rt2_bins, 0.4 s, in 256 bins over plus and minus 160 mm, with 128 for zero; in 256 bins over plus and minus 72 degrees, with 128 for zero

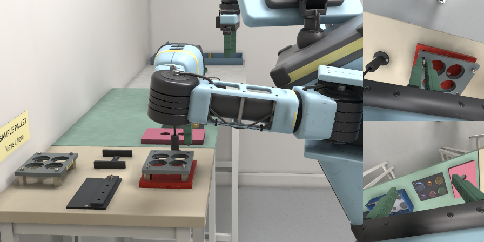R 375 -398 247, 0 0 -100, 0 100 0, 110. L 425 30 82, 0 0 -100, -13 99 0, 8. Base. Camera 127 1398 511, 22 -94 -26, -98 -22 -2

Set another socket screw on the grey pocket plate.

0 128 128 128 128 128 128 0 127 127 124 128 128 128 254 128 128 128
